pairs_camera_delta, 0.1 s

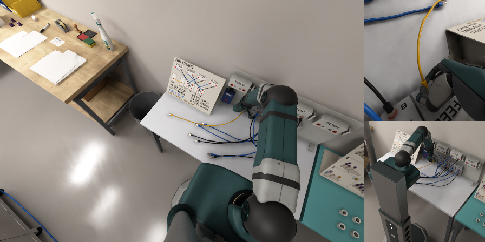R 425 -67 1070, 67 18 72, -72 -5 69, 1, tips 19 36 105, 18 59 107, 6 45 63. Base. Camera 1846, 0 -44 -90

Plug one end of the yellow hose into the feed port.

position x=+1 y=-1 z=+0 rotation rx=-0.1 ry=+0.0 rz=+0.0 grip=-1 thumb thumb_x=+0 thumb_y=+12 thumb_z=-6 index index_x=+2 index_y=-12 index_z=-7 middle middle_x=+0 middle_y=+0 middle_z=+0 | base forward=+0 left=+0 turn_left=+0.0
